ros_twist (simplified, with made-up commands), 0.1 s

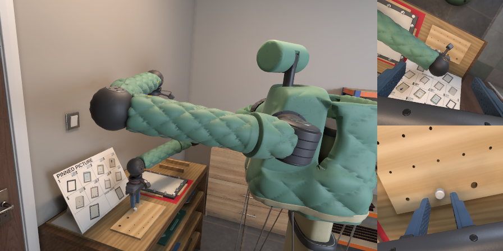R 713 -83 69, 0 0 -100, 20 98 0, 34. L 634 -97 511, 0 0 -100, 0 100 0, 110. Base. Camera 317 983 794, 13 -96 -25, -99 -15 6

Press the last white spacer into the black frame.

right_twist: {linear: {x: 0.001, y: -0.003, z: -0.003}, angular: {x: 0.00, y: 0.00, z: 0.00}}
right_gripper: {position: 0.034}
left_twist: {linear: {x: 0.000, y: 0.000, z: 0.000}, angular: {x: 0.00, y: 0.00, z: 0.00}}
left_gripper: {position: 0.110}
cmd_vel: {linear: {x: 0.000, y: 0.000}, angular: {z: 0.00}}
